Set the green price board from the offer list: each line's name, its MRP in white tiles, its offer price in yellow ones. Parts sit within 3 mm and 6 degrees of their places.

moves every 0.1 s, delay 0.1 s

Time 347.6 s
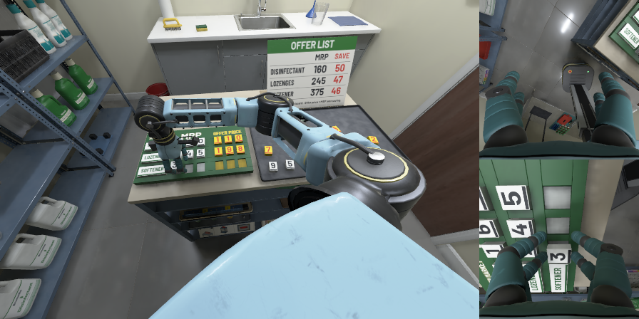C554 R447618330500600500512500401035t519474631i519525631m481526631r481474632e523569337 L381562269500600500577500564112t519566631i519434631m481434631r481566631e390520194 E460554

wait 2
R502500500
Rr500507498
R502500500
Rm500493498
R502499500
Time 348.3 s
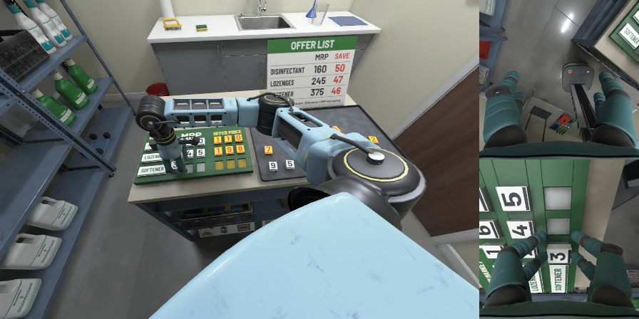C554 R448618331500600500512500401035t519474631i519525631m481526631r481474631e524569337 L381562269500600500577500564112t519566631i519434631m481434631r481566631e390520194 E460554

hold
Rr500507498
hold
R500502500t500498500i500502500m500495499r500505498
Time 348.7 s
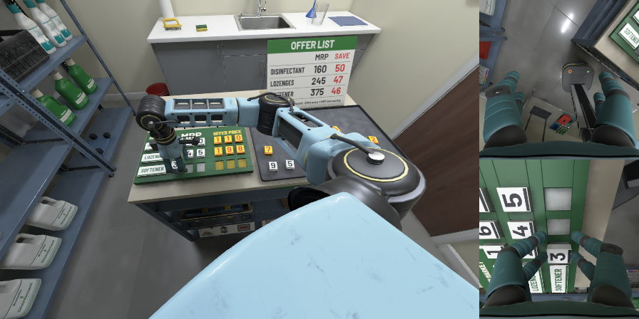C554 R448618331500600500512500401035t519474631i519525631m481526631r481474631e524569337 L381562269500600500577500564112t519566631i519434631m481434631r481566631e390520194 E460554

R498506500
R497508500t500499500
R498507500r500505498
R500506499
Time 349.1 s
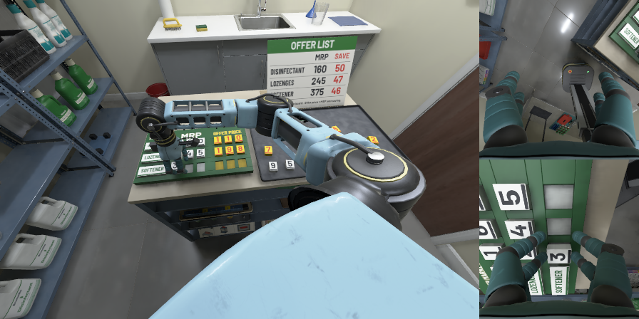C554 R447620331500600500512500401038t519473631i519527631m481526631r481474631e523570336 L381562269500600500577500564112t519566631i519434631m481434631r481566631e390520194 E460554

R501506499r500504499
R501505499m500496499
R501503499
hold
